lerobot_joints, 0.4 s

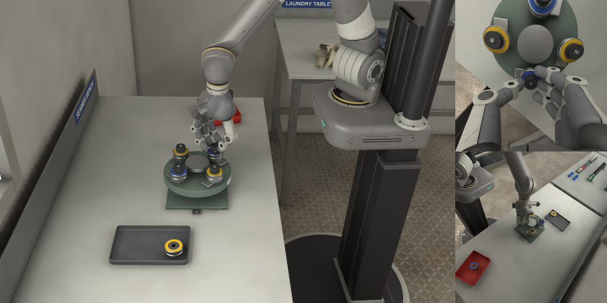R joints -34 19 -24 125 -1 42 35, 482 83 142, 3 -2 -100, 72 -69 3, 22, tips 0 -24 176, 30 14 177, 0 22 179, -30 14 177. Torso joints 824. Camera 547 1301 949, -7 -82 -57, -100 7 2
{"j1.pos": -33.6, "j2.pos": 18.9, "j3.pos": -24.0, "j4.pos": 125.2, "j5.pos": -0.5, "j6.pos": 42.4, "j7.pos": 35.4, "grip.pos": 15, "thumb_x.pos": 0.0, "thumb_y.pos": -24.1, "thumb_z.pos": 176.2, "index_x.pos": 30.3, "index_y.pos": 14.1, "index_z.pos": 176.6, "middle_x.pos": 0.0, "middle_y.pos": 21.6, "middle_z.pos": 179.1, "ring_x.pos": -30.3, "ring_y.pos": 14.5, "ring_z.pos": 176.5, "t1.pos": 824.1}

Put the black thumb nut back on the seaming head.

{"j1.pos": -43.8, "j2.pos": 21.9, "j3.pos": -35.5, "j4.pos": 123.9, "j5.pos": 5.1, "j6.pos": 45.8, "j7.pos": 79.8, "grip.pos": 5, "thumb_x.pos": 0.0, "thumb_y.pos": -12.2, "thumb_z.pos": 172.2, "index_x.pos": 30.3, "index_y.pos": 12.1, "index_z.pos": 176.6, "middle_x.pos": 0.0, "middle_y.pos": 9.3, "middle_z.pos": 174.9, "ring_x.pos": -30.3, "ring_y.pos": 12.5, "ring_z.pos": 175.5, "t1.pos": 824.0}
